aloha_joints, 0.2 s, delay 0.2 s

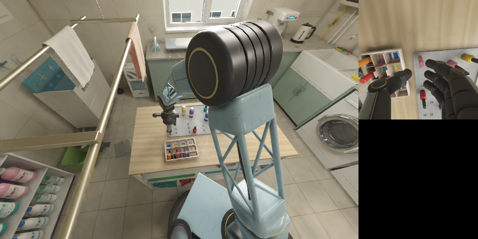R joints -60 34 -1 109 -2 35 33, 386 546 144, 5 2 -100, 87 49 5, 30, tips 0 -28 176, 30 26 178, 0 25 178, -30 25 178. Torso joints 552. Base. Head 31 53. Camera 4 242 874, 51 31 -80, 51 -86 0
[-1.054, 0.588, -0.011, 1.910, -0.043, 0.606, 0.568, 0.20, 0.000, -0.028, 0.176, 0.030, 0.026, 0.178, 0.000, 0.025, 0.178, -0.030, 0.025, 0.178, 0.552, 0.000, 0.000, 0.000, 0.539, 0.930]

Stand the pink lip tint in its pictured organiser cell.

[-1.051, 0.641, -0.007, 1.879, -0.040, 0.573, 0.568, 0.20, 0.000, -0.028, 0.176, 0.030, 0.026, 0.178, 0.000, 0.025, 0.178, -0.030, 0.025, 0.179, 0.552, 0.000, 0.000, 0.000, 0.537, 0.929]
